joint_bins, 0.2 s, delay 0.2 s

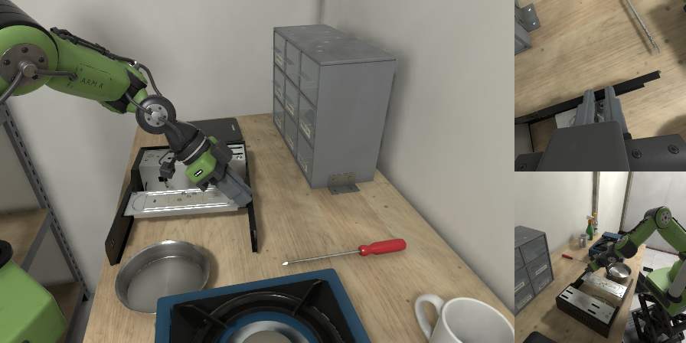R joints -67 49 31 90 54 7 28, 232 510 939, 55 33 -77, 50 -86 -1, 13. Torso joints 192. Camera 563 84 1335, -48 69 -54, 83 56 -2

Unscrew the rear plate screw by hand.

114 140 118 97 147 148 131 36 128
